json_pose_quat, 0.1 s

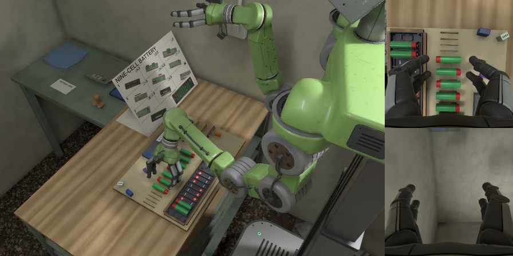R 612 -182 550, 98 0 -18, 0 100 0, 126, tips 18 -74 147, 18 74 147, -18 74 147, -18 -74 147. L 509 181 66, 0 42 -91, 100 0 0, 77, tips 18 47 147, 18 -46 146, -18 -46 146, -18 46 147. Base. Camera 51 703 1120, 35 -57 -75, -85 -52 0
{"right": {"position": [0.612, -0.182, 0.550], "rotation": [0.641, 0.000, 0.767, -0.002], "gripper": 0.126, "thumb": [0.018, -0.074, 0.147], "index": [0.018, 0.074, 0.147], "middle": [-0.018, 0.074, 0.147], "ring": [-0.018, -0.074, 0.147]}, "left": {"position": [0.509, 0.181, 0.066], "rotation": [0.153, -0.690, -0.691, -0.152], "gripper": 0.077, "thumb": [0.018, 0.047, 0.147], "index": [0.018, -0.046, 0.146], "middle": [-0.018, -0.046, 0.146], "ring": [-0.018, 0.046, 0.147]}, "base": [0.000, 0.000, 0.000]}

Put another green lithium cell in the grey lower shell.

{"left": {"gripper": 0.078, "index": [0.018, -0.047, 0.146]}}
